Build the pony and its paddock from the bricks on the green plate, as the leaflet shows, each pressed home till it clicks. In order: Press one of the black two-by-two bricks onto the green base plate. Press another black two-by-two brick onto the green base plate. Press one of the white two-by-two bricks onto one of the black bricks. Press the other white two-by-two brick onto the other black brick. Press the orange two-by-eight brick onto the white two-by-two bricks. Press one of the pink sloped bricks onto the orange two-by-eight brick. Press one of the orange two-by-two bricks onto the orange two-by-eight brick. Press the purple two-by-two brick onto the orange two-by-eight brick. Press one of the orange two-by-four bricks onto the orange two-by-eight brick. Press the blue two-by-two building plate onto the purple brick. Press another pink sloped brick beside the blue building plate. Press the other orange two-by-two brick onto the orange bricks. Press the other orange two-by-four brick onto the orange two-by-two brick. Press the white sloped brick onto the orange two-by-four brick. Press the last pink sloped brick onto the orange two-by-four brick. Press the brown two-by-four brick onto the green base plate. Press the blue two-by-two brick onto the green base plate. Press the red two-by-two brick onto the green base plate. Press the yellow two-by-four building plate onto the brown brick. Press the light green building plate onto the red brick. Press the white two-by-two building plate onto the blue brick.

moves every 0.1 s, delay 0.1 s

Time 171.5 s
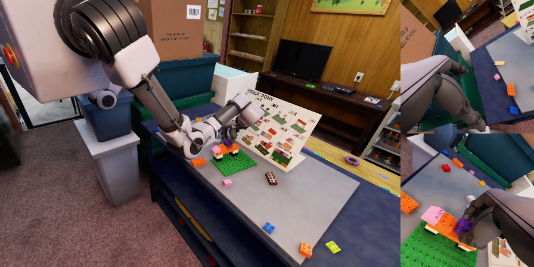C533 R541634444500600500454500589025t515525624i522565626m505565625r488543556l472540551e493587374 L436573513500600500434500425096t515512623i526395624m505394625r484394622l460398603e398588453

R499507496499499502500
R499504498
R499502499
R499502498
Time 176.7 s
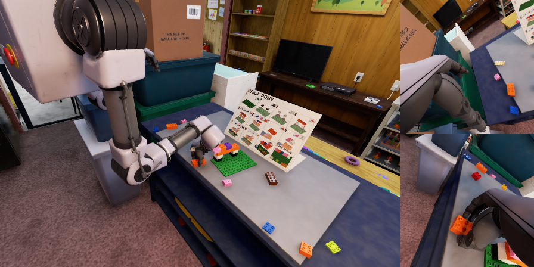C533 R505653429500600500462500593038t515520624i523572625m505573625r489540566l473538559e456597356 L436573513500600500434500425096t515512623i526395624m505394625r484394622l460398603e398588453

Rt500504500i500495500m500496500
Rt500504500i500495500m500496500
Rt500504500i500495500m500496500
Rt500499500i500501500m500495500
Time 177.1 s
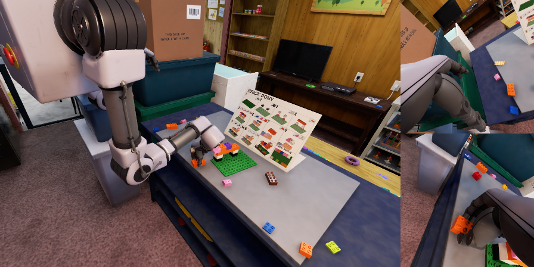C533 R504653429500600500462500593030t515523624i522567625m505568625r489540566l473538559e456597356 L436573513500600500434500425096t515512623i526395624m505394625r484394622l460398603e398588453

Rt501513497i500494498m500495498r500500499l500500499
Rt503527492i499488496m500490495r500500497l500500498
Rt504537486i499482494m500485493l500500497
Rr500500497
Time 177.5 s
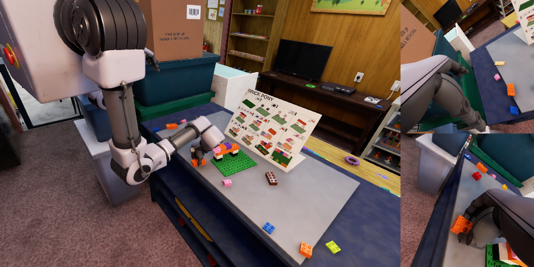C533 R504653429500600500462500593026t515525624i522566625m505566625r489540564l473538558e456597356 L436573513500600500434500425096t515512623i526395624m505394625r484394622l460398603e398588453

Ri498481494m500483493r500500497l500500498
Rl500500498
R501499500r500500497l500500498
R501494500
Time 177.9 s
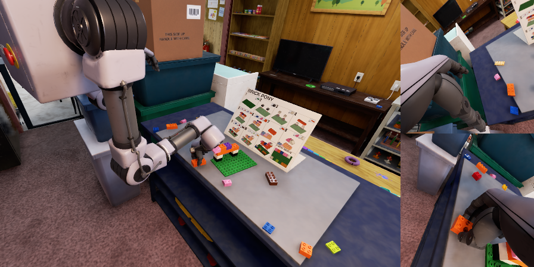C533 R504653429500600500462500593025t514526624i522566625m505566625r489540561l473538555e456597356 L436573513500600500434500425096t515512623i526395624m505394625r484394622l460398603e398588453

R501486500r500501497l500501498
R501476501
R503468502
R507459504r500501499l500501498
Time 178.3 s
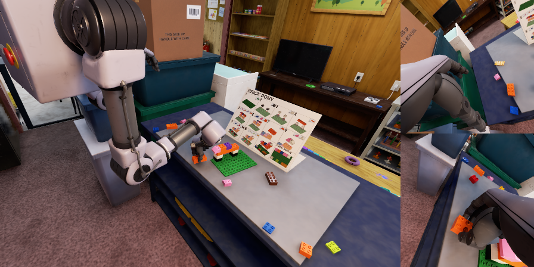C533 R505646429500600500462500593025t514526624i522566625m505566625r488541557l473539553e456597356 L436573513500600500434500425096t515512623i526395624m505394625r484394622l460398603e398588453

R513455505500499500500
R523457508500498500500
R531465512499498500500r500501499l500501499
R540477516499497500500
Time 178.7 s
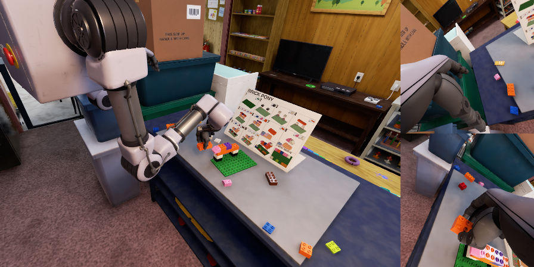C533 R512628432500600500461500592025t514526624i522566625m505566625r488542557l472539551e462596360 L436573513500600500434500425096t515512623i526395624m505394625r484394622l460398603e398588453

R545490518500497500500
R547500517500497500500
R548506518500497500500
R548508519501497500500
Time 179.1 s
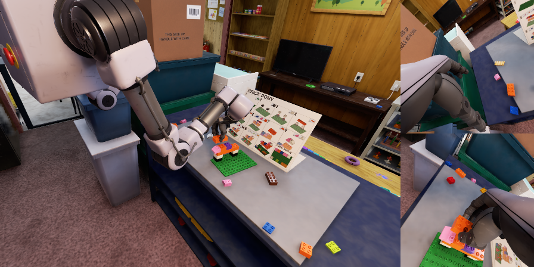C533 R530625440500600499457501590025t514526624i522566625m505566625r488543556l472540550e482592367 L436573513500600500434500425096t515512623i526395624m505394625r484394622l460398603e398588453

R546509518501497499500
R536512513500498499500
R526516510
R514516505
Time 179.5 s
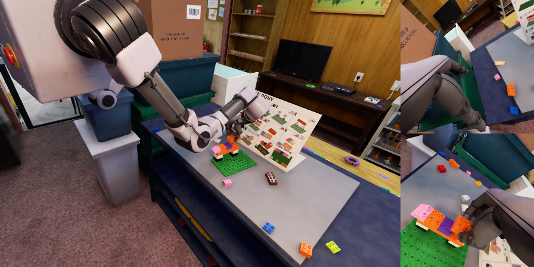C533 R548629447500600499453500588025t514526624i522566625m505566625r488543556l472540550e498583377 L436573513500600500434500425096t515512623i526395624m505394625r484394622l460398603e398588453

R505514502
R501508501
hold
hold
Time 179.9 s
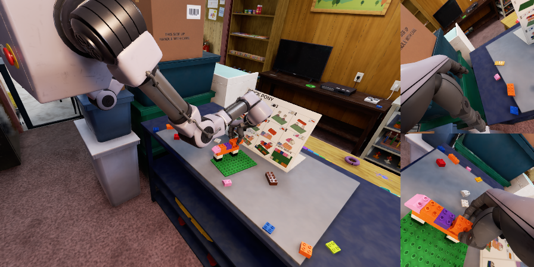C533 R550634448500600499453501588025t514526624i522566625m505566625r488543556l472540550e501580380 L436573513500600500434500425096t515512623i526395624m505394625r484394622l460398603e398588453

R499500500500499500500
hold
R500500500
hold
R499503499500500501500
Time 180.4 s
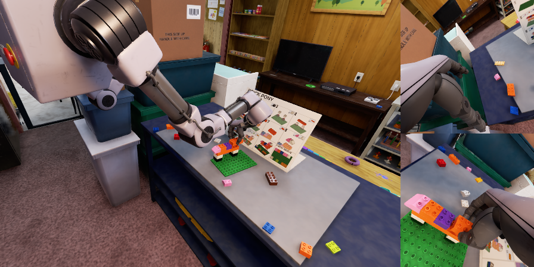C533 R550634448500600500453500588025t514526624i522566625m505566625r488543556l472540550e501580380 L436573513500600500434500425096t515512623i526395624m505394625r484394622l460398603e398588453

R497506499499500502500
R497506498
R498504499
R499502498
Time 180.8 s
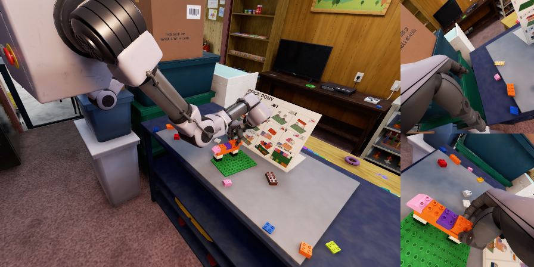C533 R549636447498600499453500588025t514526624i522566625m505566625r488543556l472540550e501580380 L436573513500600500434500425096t515512623i526395624m505394625r484394622l460398603e398588453

R500501498
R501501499
R502501501
R501501502
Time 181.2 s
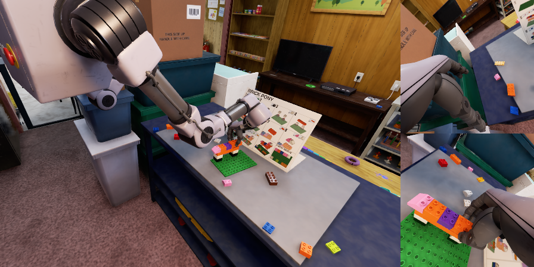C533 R549636447498600499453500588025t514526624i522566625m505566625r488543556l472540550e501580380 L436573513500600500434500425096t515512623i526395624m505394625r484394622l460398603e398588453

R498501502
R497501500
R498501498
hold
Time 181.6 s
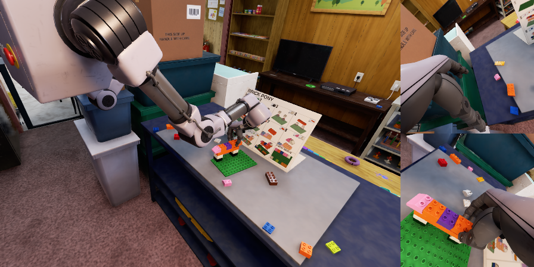C533 R549636447499600499453500588025t514526624i522566625m505566625r488543556l472540550e501580380 L436573513500600500434500425096t515512623i526395624m505394625r484394622l460398603e398588453

R501501498t506535486
R501503499
R500505499
R499507498
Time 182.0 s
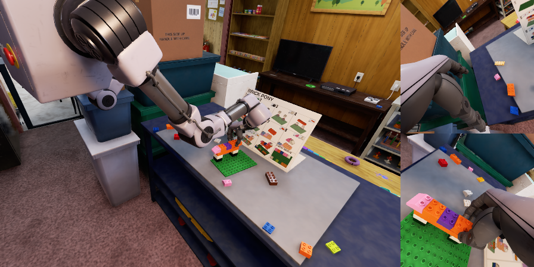C533 R549636447498600499452500588025t515526624i522566625m505566625r488543556l472540550e501580380 L436573513500600500434500425096t515512623i526395624m505394625r484394622l460398603e398588453

R499509498
R498510498
R498510497
hold
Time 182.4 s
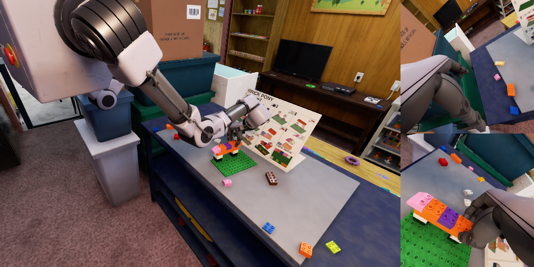C533 R549637447499600499452500588025t515526624i522566625m505566625r488543556l472540550e500580380 L436573513500600500434500425096t515512623i526395624m505394625r484394622l460398603e398588453

Rt504535486
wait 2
R499505499t502518495i499490497m500491497
R500501500500500500500t501500500i500499500m500499500
R501501500t500499500i500501500m500501500
R501500499
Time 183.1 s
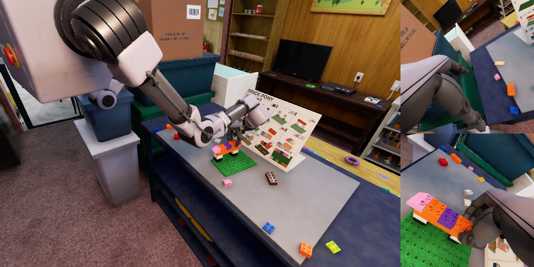C533 R549637447499600499452500588027t515524624i522566625m505566625r488543556l472540550e501581380 L436573513500600500434500425096t515512623i526395624m505394625r484394622l460398603e398589453

Rt500501500i500501500m500501500
R500499500t500500499i500501500m500501500
R500496500t500496500i500505500m500504500
R500491500t500492500i501508500m500509500r500498505l500499504
